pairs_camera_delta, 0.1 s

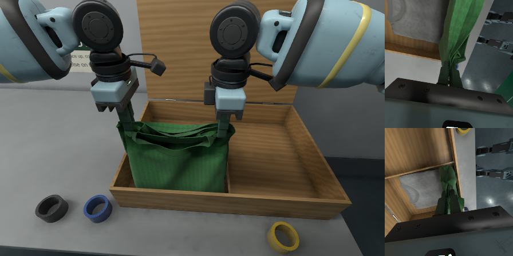R 68 5 408, 0 76 65, -4 65 -76, 7. L -150 -9 421, 0 76 65, -5 64 -76, 5. Base. Head 6 43. Camera 600, 0 -73 -68

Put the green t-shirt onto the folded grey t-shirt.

R: position x=+1 y=+1 z=+16 rotation rx=-1.5 ry=+0.0 rz=+0.0 grip=-2 | L: position x=+1 y=+0 z=+16 rotation rx=-1.5 ry=-0.3 rz=+0.4 grip=-3 | base forward=+0 left=+0 turn_left=+0.0 | head pan=+0.0 tilt=+0.1
